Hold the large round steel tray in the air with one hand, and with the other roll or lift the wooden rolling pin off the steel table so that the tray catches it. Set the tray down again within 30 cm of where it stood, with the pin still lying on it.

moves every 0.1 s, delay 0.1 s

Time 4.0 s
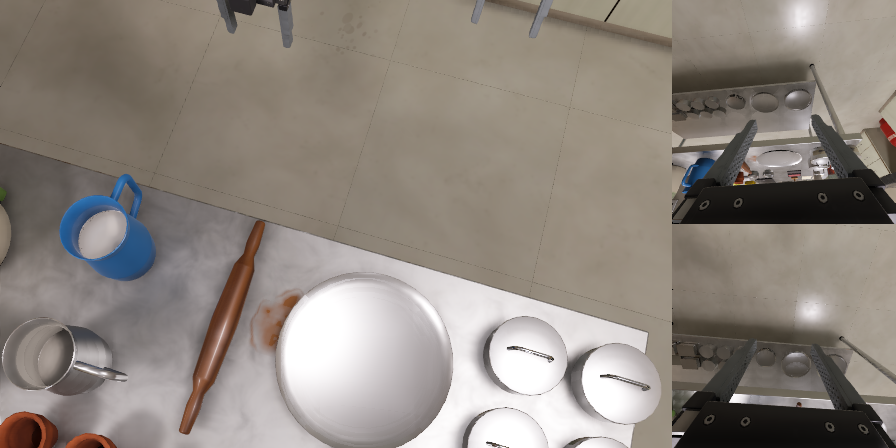C573 R472711392500600500596500472080e480607435 L567711395486588454596500472080e589622472

hold
R497497490497500501500 L497492491497503499500
R492491475491501503500 L492481478492508497500
R487484461486501504500 L486472466487513494500
R483479453483501505500 L483469459485516492500
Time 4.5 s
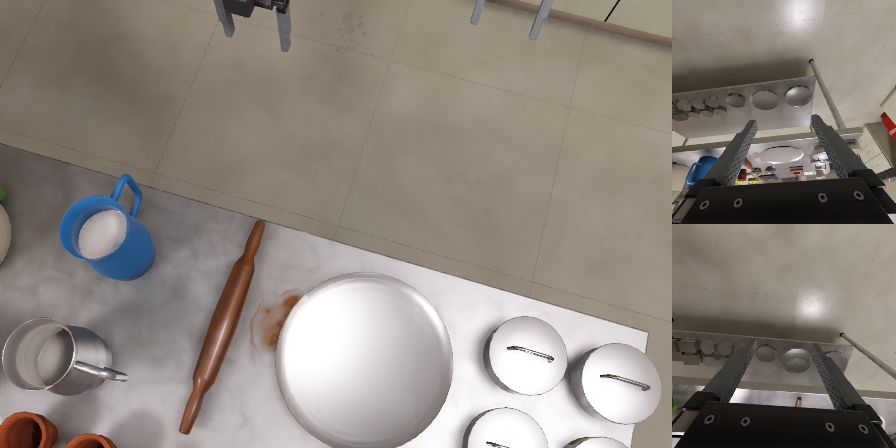C573 R471710388498600495596500471080e480607435 L565708392486586451595497468080e589622472

R482476452483501506500 L481470458486517491500
R481473450483501506497 L480471458486517491500
R482471452483501506500 L478473459487518490500
R481469452483501506500 L477474460487518489500
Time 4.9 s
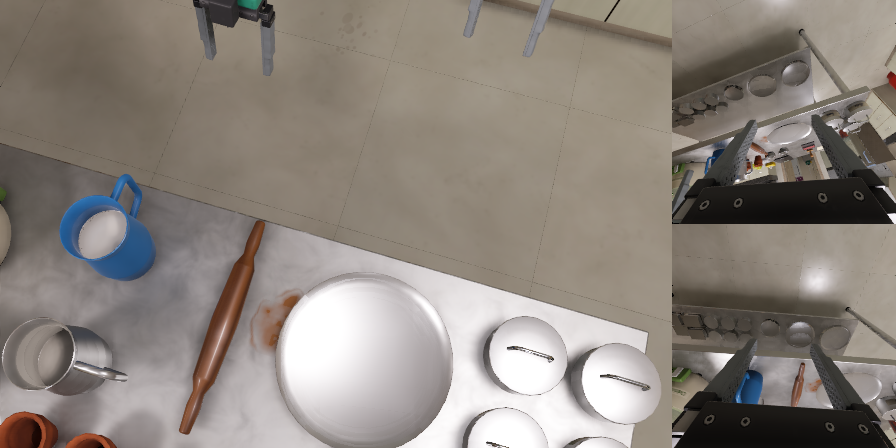C573 R464701371492596475595500470077e479608436 L559697377483578440585480451080e589623466

R481467454483502506500 L476474460487517488500
R481465455484502506500 L475475461487517488500
R482463457484502505500 L473475462487517488500
R482462459485501505497 L472475463487517488500
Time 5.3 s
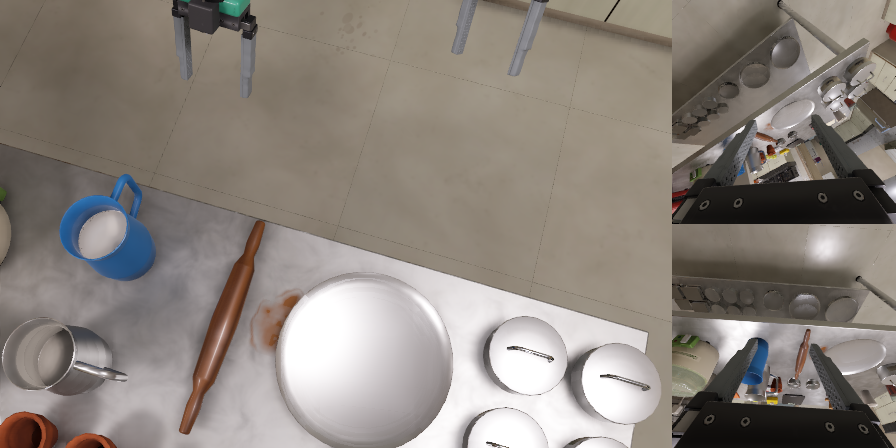C573 R459690356485590459595501468077e479607435 L551689364481572433570462440080e586624458

R482461460485501506500 L470474463487516487500
R482459461485501506496 L469473464487516487500
R483458462485501506500 L468472465487516487500
R483456463485501505500 L467471467487516487500
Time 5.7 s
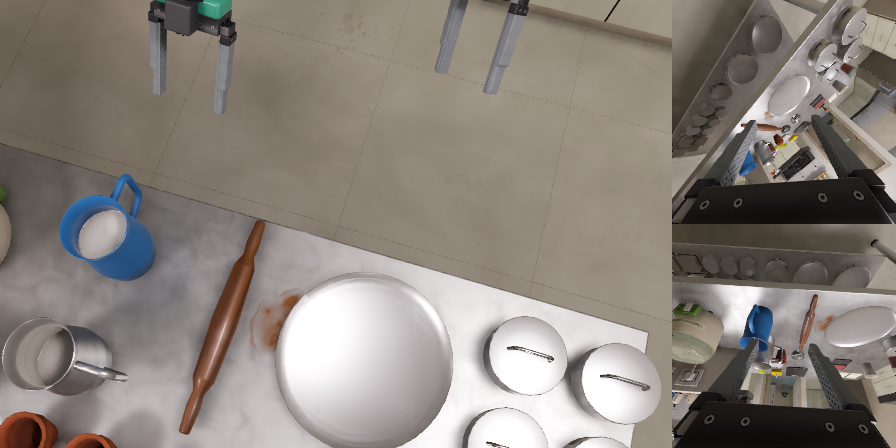C573 R453677344480581445594501467073e478606434 L541681353478565427552444435080e582624450

R483456465485502505500 L466470468487515486500
R483454466485502505500 L464469469487515486500
R484453468485501505497 L463468469487514486500
R485453469486501505500 L462467471487515486500
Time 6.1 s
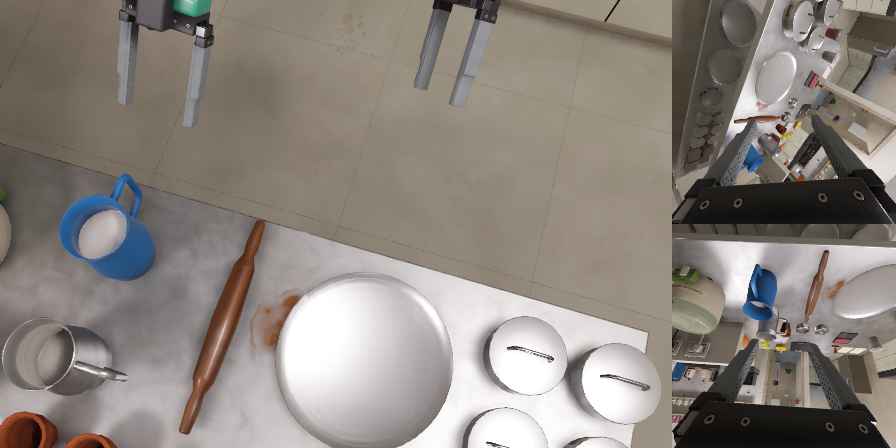C573 R448663333475570433594501465070e477604432 L530671342475558422531429437080e577623442

R485452471486501505500 L461466472487514486500
R485450472486501505500 L459464474487514486500
R486449473485501506500 L459462475486513485500
R486448475485501506500 L458461477486513485500
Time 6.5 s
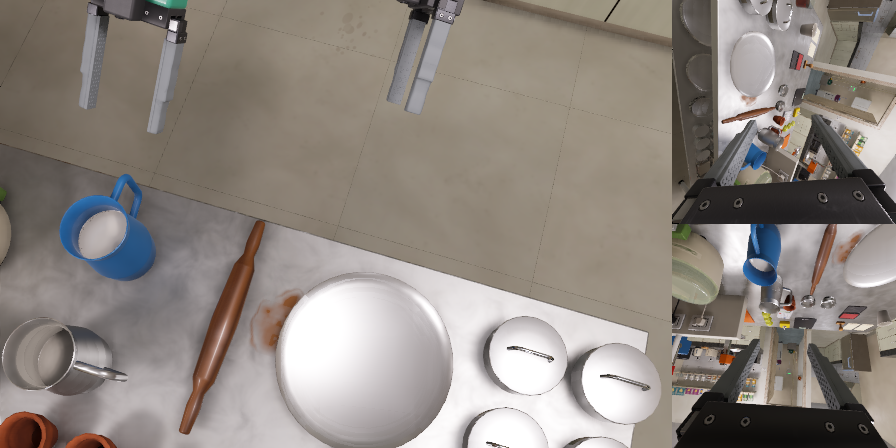C573 R444650325471559425593500464070e476602430 L519661335472551419512418444080e572621436

R487448476486501505497 L457459479485513485500
R487447478486501505497 L456458481485513486500
R490457483489501504500 L464465485488511488500
R493473489 L478478491
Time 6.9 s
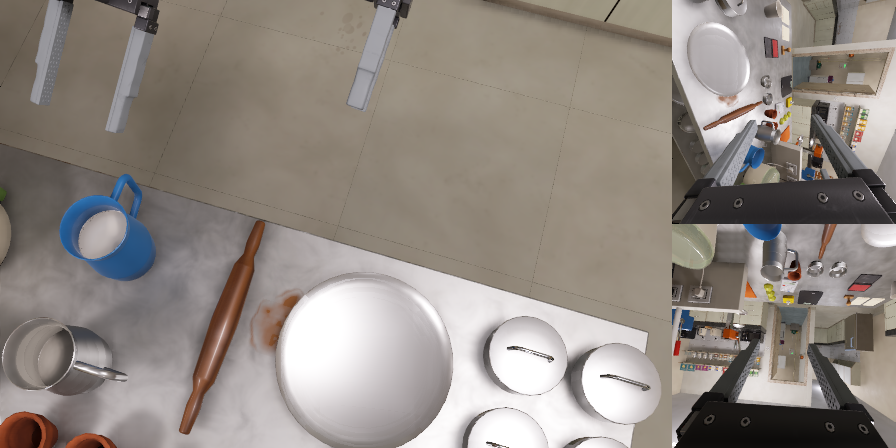C573 R439631316467543416593500463070e475599427 L504647327467542415489409460080e563616427

R497488495496500502497
R499497499499500501497
hold
R500500500500500500500
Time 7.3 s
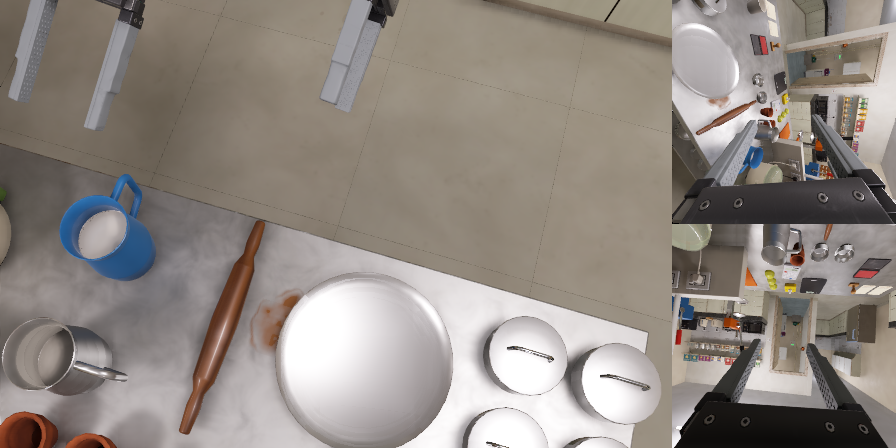C573 R438628315466540415593500463067e474599427 L502645326466541415485409462080e561615426

L500500500
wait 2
B501501501
B507509510
B515520523
B521529533
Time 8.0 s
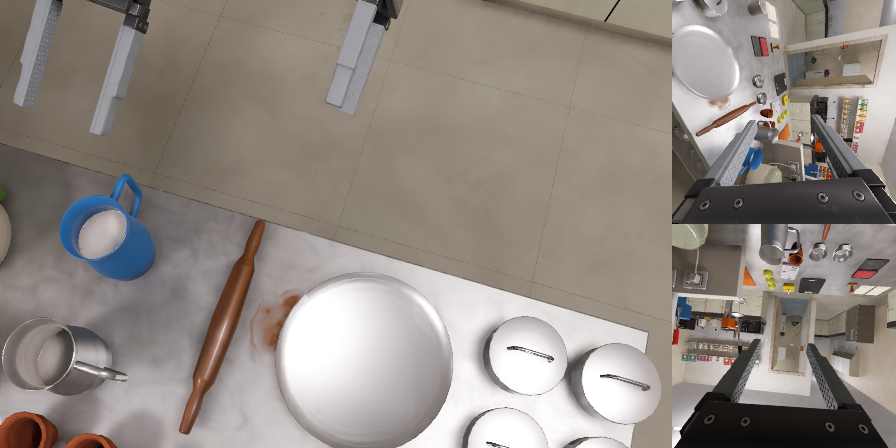C573 R445628310469540414594500466067e478599422 L508645322469541414486409462080e565615423

B521529532
B514519520
hold
hold
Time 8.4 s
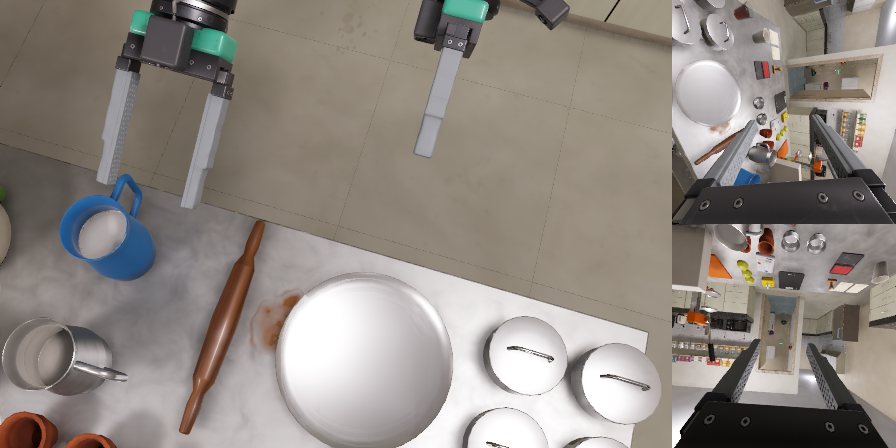C573 R462628296474540412596500471067e487599410 L524645312474541413488409461080e574615417

hold
hold
hold
hold
hold
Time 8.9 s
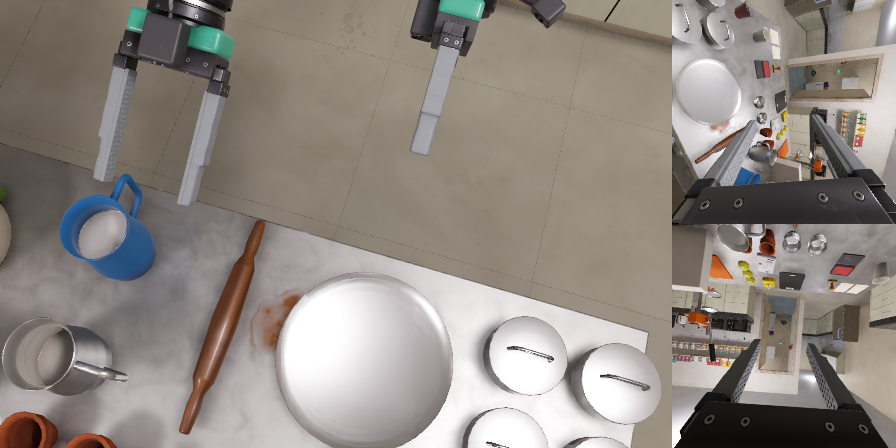C573 R461628296474540412596500471067e487599411 L523645313474541413488409461080e573615418

R500502500 L500502500
R500505500e500505500 L500505500e500505500
R500509500e500510500 L500509500e500510500
R500514500e500515500 L500514500e500515500
R500518500e500519500 L500518500e500519500
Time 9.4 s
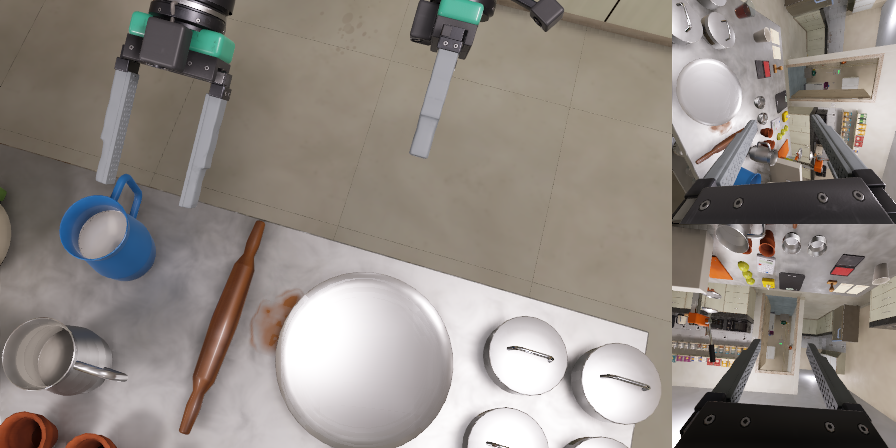C573 R461630296474540412596500471067e487600411 L523646313474541413488409461080e573616417

R500522500e500523500 L500522500e500523500
R500526500e500526500 L500526500e500526500
R500530500e500528500 L500530500e500528500
R500534500e500528499 L500534500e500528500
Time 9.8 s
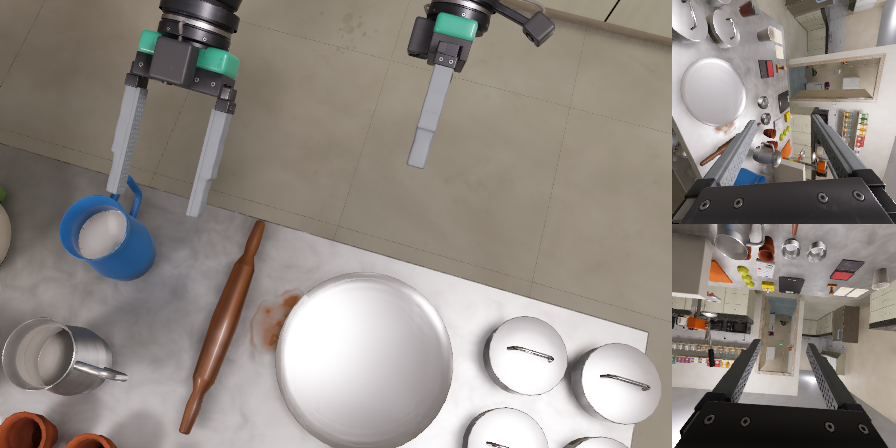C573 R461639296474540412596500471067e487609411 L523655313474541413488409461080e573625417

R500534500e500528499 L500533500e500528500
R500532500e500528500 L500532500e500528500
R500529500e500528500 L500529500e500528500
R500528500e500528500 L500529500e500528500
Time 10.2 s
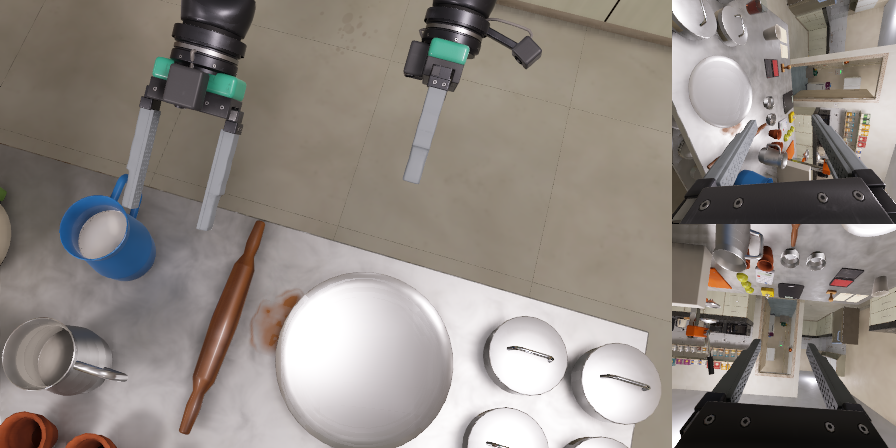C573 R461649296474540412596500471067e487617411 L523665313474541413488409461080e573634417

R500528500e500528500 L500528500e500528500
R500529500e500528500 L500529500e500528500
R500528500e500528500 L500527500e500528500
R500528500e500528500 L500528500e500528500
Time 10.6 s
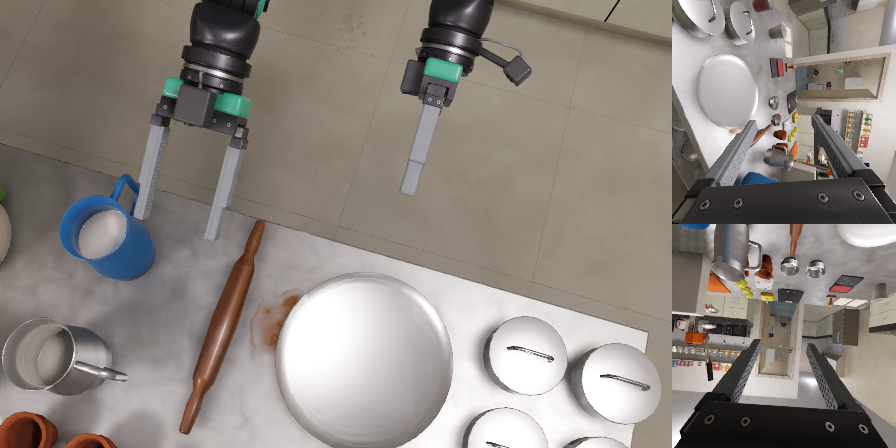C573 R461657296474540412596500471067e487624411 L523673313474541413488409461080e573641417

R500527500e500528500 L500527500e500528500
R500527500e500528500 L500527500e500528500
R500528500e500528500 L500528500e500528500
R500528500e500528500 L500528500e500528500
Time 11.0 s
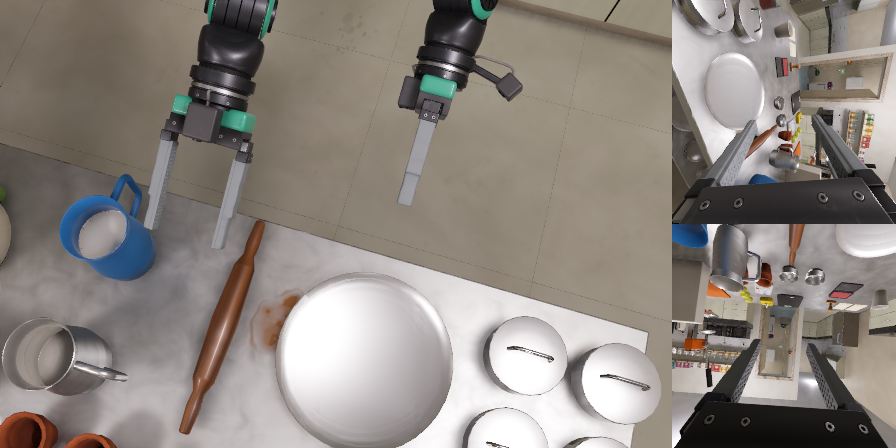C573 R461666296474540412596500471067e487633411 L523682313474541413488409461080e573649417

R500528500e500528500 L500529500e500528500
R500527500e500528500 L500528500e500528500
R500527500e500528500 L500527500e500528500
R500527500e500528500 L500527500e500528500
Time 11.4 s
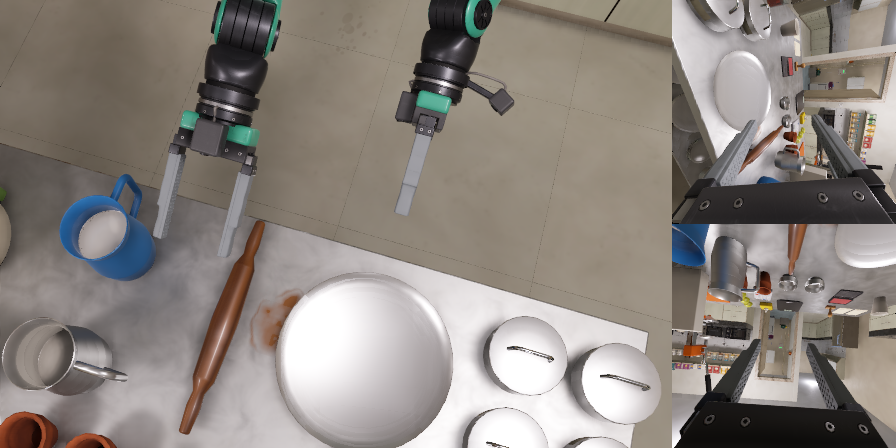C573 R461675296474540412596500471067e487642411 L523691313474541413488409461080e573658417

R500527500e500528500 L500527500e500528500
R500529500e500528500 L500529500e500528500
R500529500e500528500 L500529500e500528500
R500528500e500528500 L500528500e500528500
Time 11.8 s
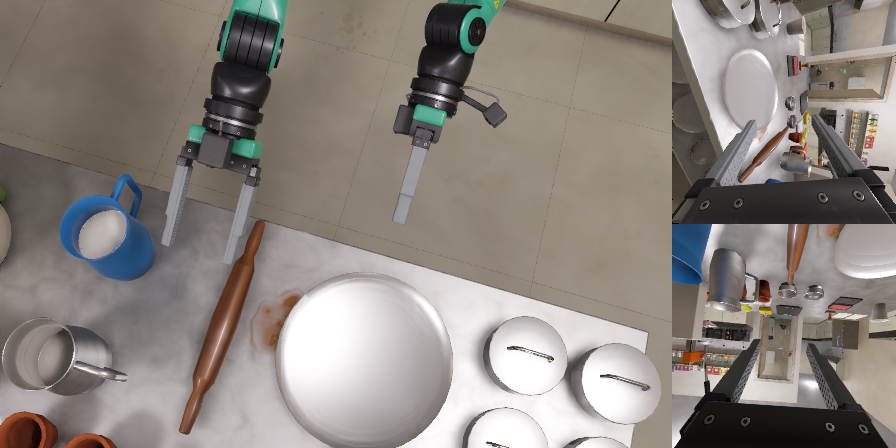C573 R461685296474540412596500471067e487653411 L523701313474541413488409461080e573669417

R500527500e500528500 L500527500e500528500
R500528500e500528500 L500528500e500528500
R500528500e500528500 L500528500e500528500
R500529500e500528500 L500529500e500528500
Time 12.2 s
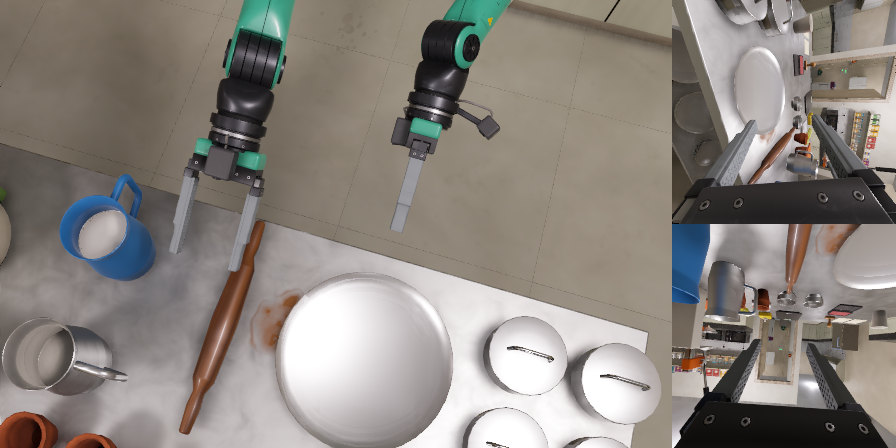C573 R461694296474540412596500471067e487662411 L523710313474541413488409461080e573678417

R500527500e500528500 L500527500e500528500
R500527500e500528500 L500527500e500528500
R500527500e500528500 L500527500e500528500
R500528500e500528500 L500528500e500528500
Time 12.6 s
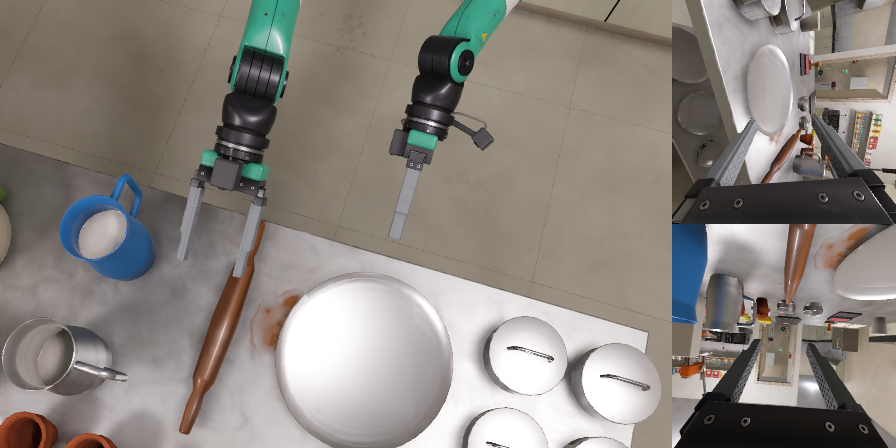C573 R461701296474540412596500471067e487669411 L523717313474541413488409461080e573685417

R500529500e500528500 L500529500e500528500
R500528500e500528500 L500528500e500528500
R500528500e500528500 L500528500e500528500
R500528500e500528500 L500528500e500528500
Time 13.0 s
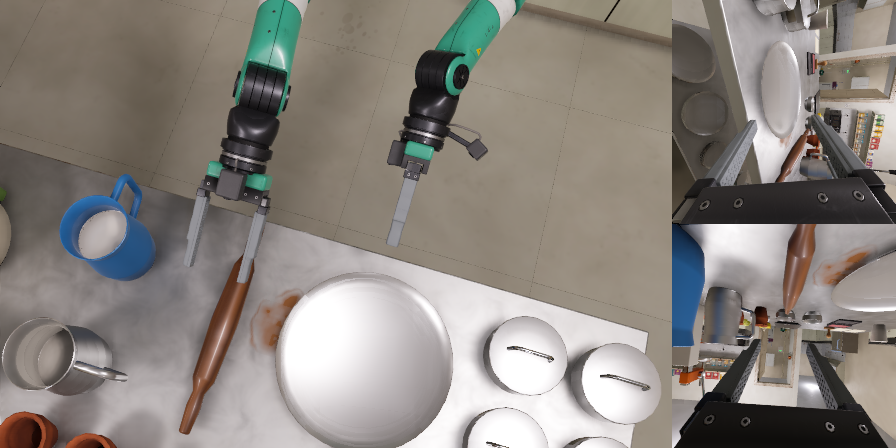C573 R461711296474540412596500471067e487680411 L523727313474541413488409461080e573696417

R500528500e500528500 L500528500e500528500
R500528500e500528500 L500528500e500528500
R500528500e500528500 L500528500e500528500
R500526500e500528500 L500526500e500528500
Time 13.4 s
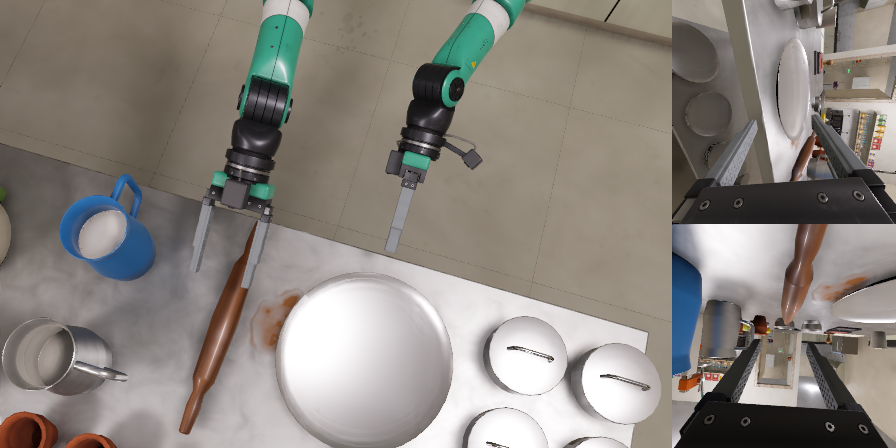C573 R461720296474540412596500471067e487689411 L523736313474541413488409461080e573705417

R500523500e500528500 L500523500e500528500
R500519500e500526500 L500519500e500526501
R500515500e500521500 L500515500e500521500
R500511500e500514500 L500511500e500514500
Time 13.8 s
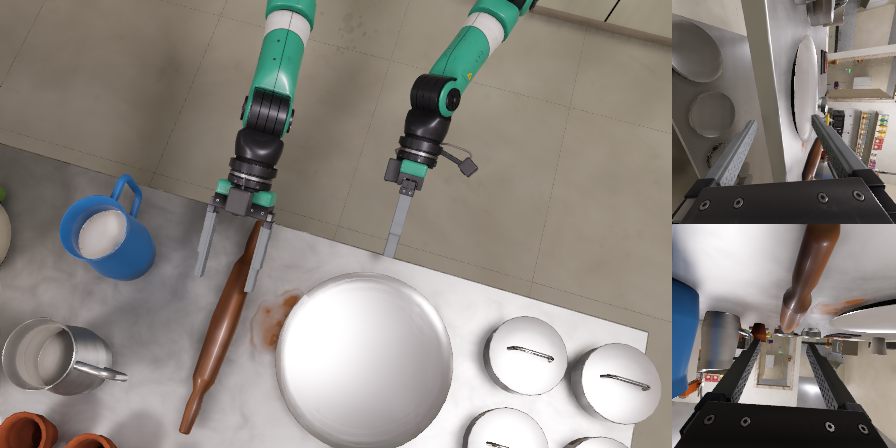C573 R461727296474540412596500471067e487697411 L523743313474541413488409461080e573713417

hold
hold
hold
hold
R500501500 L498506492
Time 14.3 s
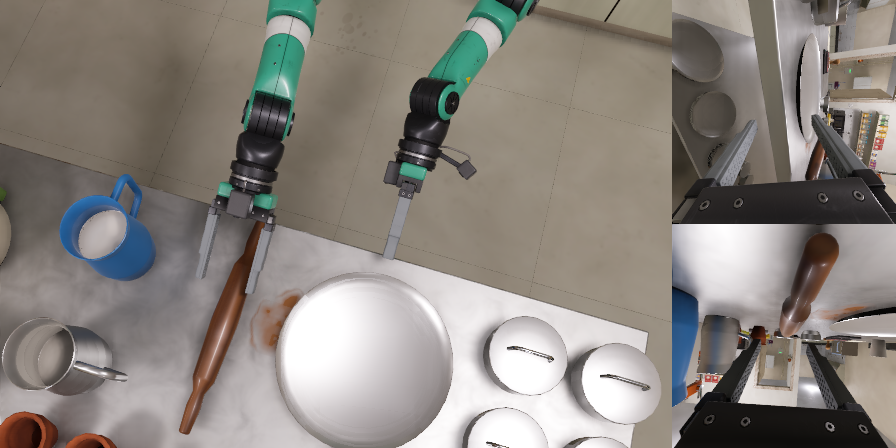C573 R461728296474540412596500471067e487699411 L523744313474541413488409461080e573715417

L497510483
L496514474
L495514471
L495515470500499500500
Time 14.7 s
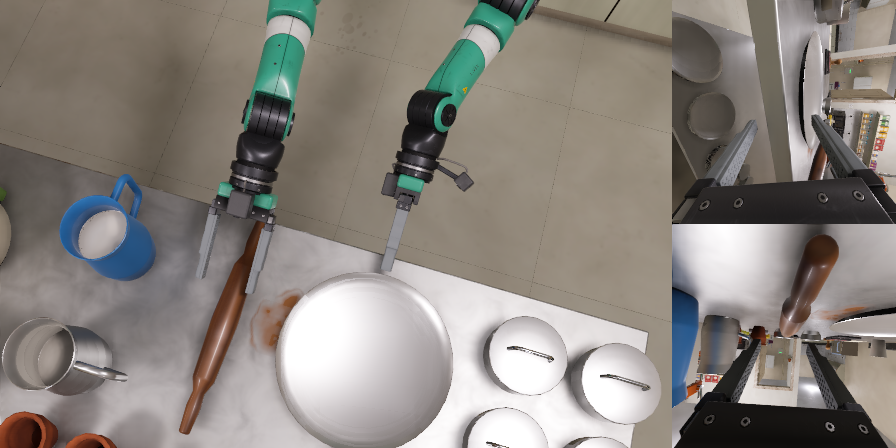C573 R461728296474540412596500471067e487699411 L522748306474541412488409461080e570711411

L493513473
L494509481500500500500
hold
hold
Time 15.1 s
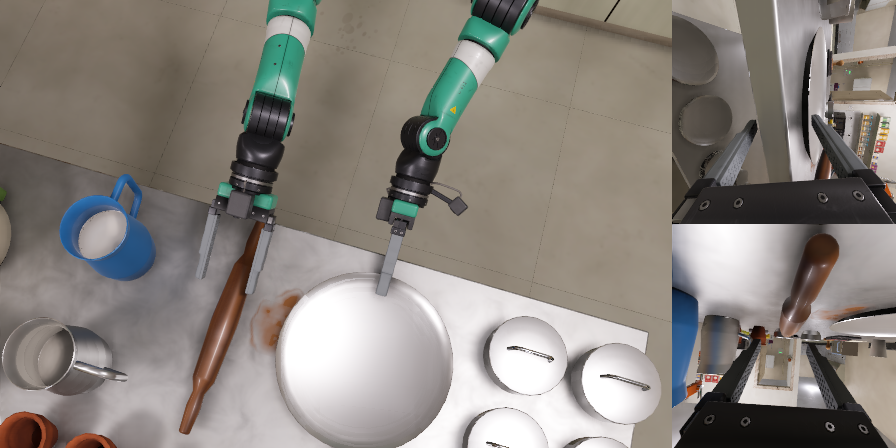C573 R461728296474540412596500471067e487699411 L520751299475540412489408461080e566703403

L500502500
hold
hold
hold
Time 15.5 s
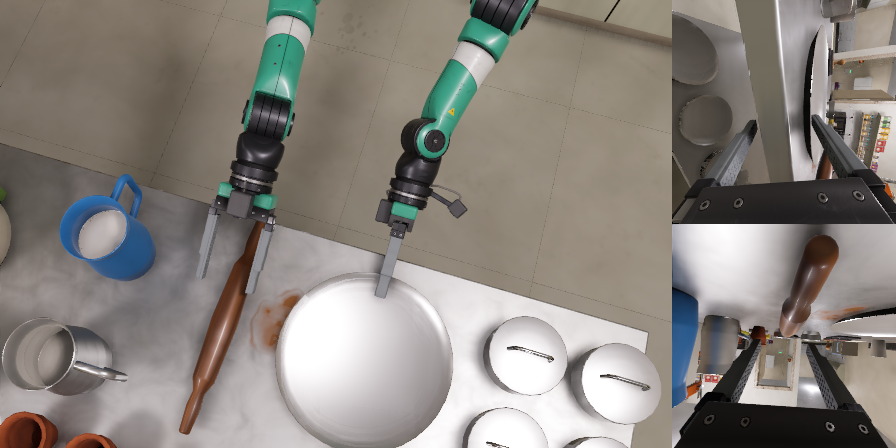C573 R461728296474540412596500471067e487699411 L520751299474541412488409461080e565702401

hold
R500499500
Re500506500 L500499500e502509503
Re500511501 Le504518506
Re500517500 L500500500e505526508
Re500519500 Le505527507
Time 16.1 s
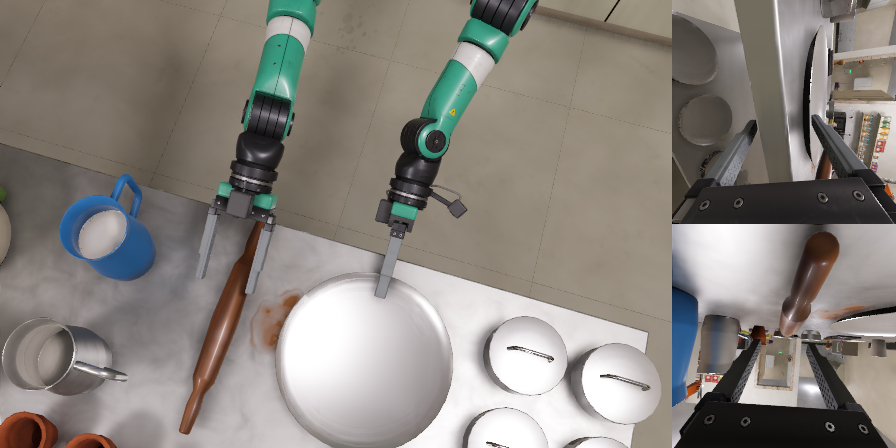C573 R461728296474540412596500471067e487701411 L520751299474541412488409461080e566706403

R500500500e500518500 L500501500e504524506
R500501500e500513500 Le503518504
R500501500
hold
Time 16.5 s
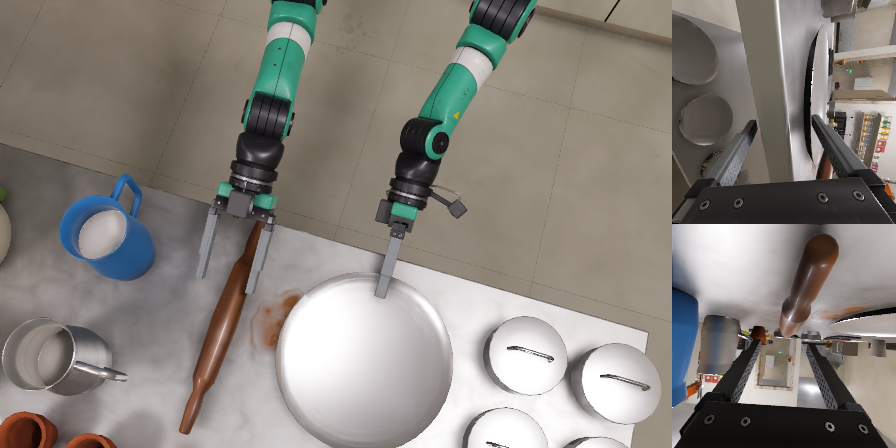C573 R461728296474540412596500471067e487706411 L520752299474541412488409461080e567712404

hold
L500500500
R500500500
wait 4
L499502501
L499504501
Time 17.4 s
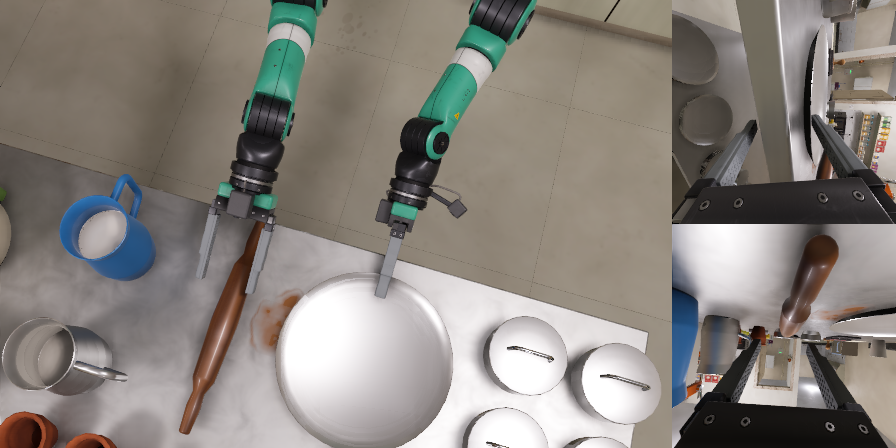C573 R461728296474540412596500471067e487706411 L520752299474541412488409461080e567712404

L499506501
L500507500
L500500500
hold
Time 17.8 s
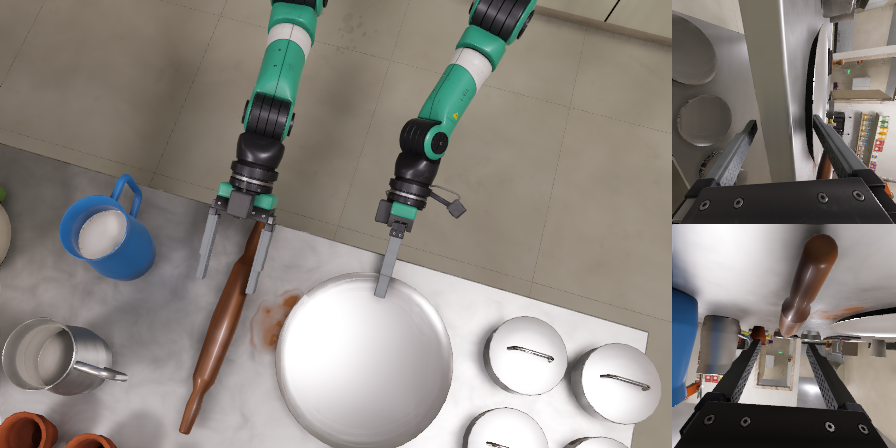C573 R461728296474540412596500471067e487706411 L520752299474539412489408462080e567712404

hold
hold
hold
hold
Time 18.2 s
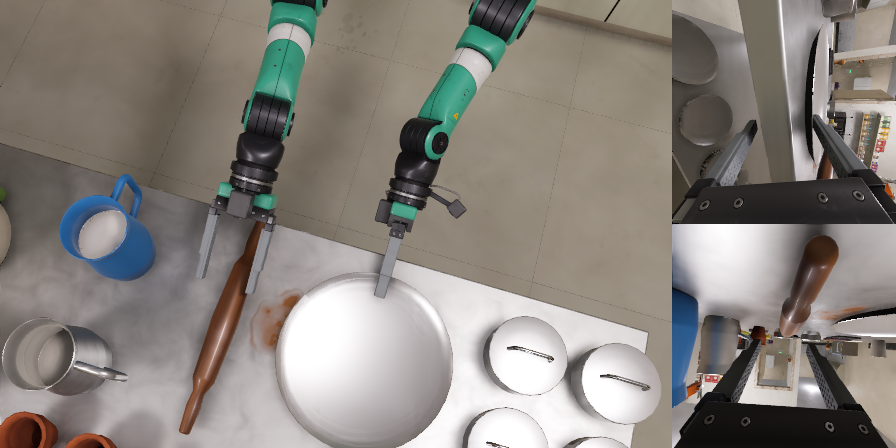C573 R461728296474540412596500471067e487706411 L520752299474540412488409461080e567712404

L505500516
L510500532
L514501548
L516501553
L516501554
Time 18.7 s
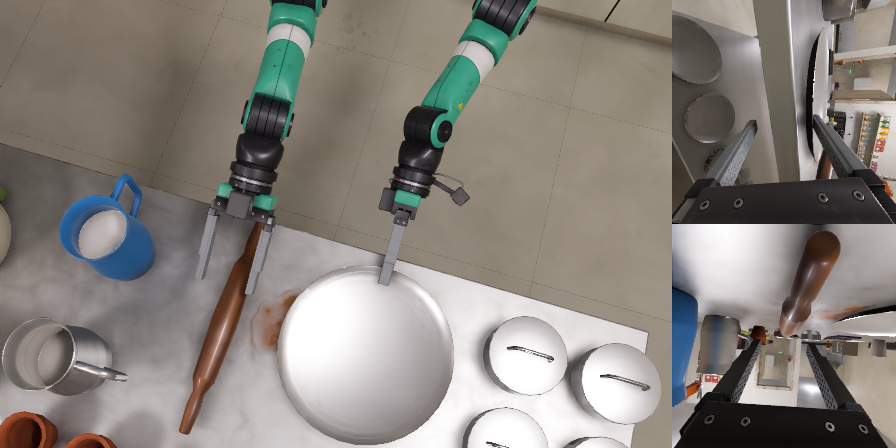C573 R461728296474540412596500471067e487706411 L522752306474540412488409461080e571719412

L515500549499500501494
L509495529493500502500
L503490505486499504500
L497485486480499506500
